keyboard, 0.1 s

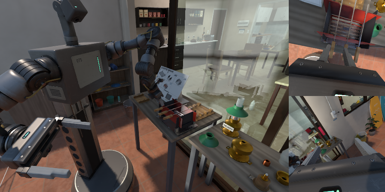R -172 243 228, 99 17 -2, -6 21 -98, 110. L 90 457 792, 38 90 20, 47 0 -88, 40. Base. Camera 634, -2 45 89, 100 4 0

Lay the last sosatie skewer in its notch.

L> r3 s2
